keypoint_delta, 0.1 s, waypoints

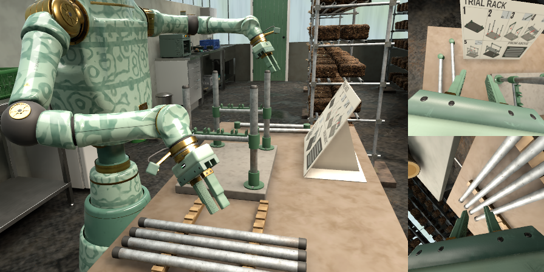R 13 351 623, 48 78 -40, -49 62 62, 35. L 291 167 1415, 46 85 -27, -49 -1 -87, 44. Base. Camera 483, -1 30 95, 100 4 0

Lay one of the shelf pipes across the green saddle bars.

R496501509489513503507503521 L531539559498502502498502502 B500499500
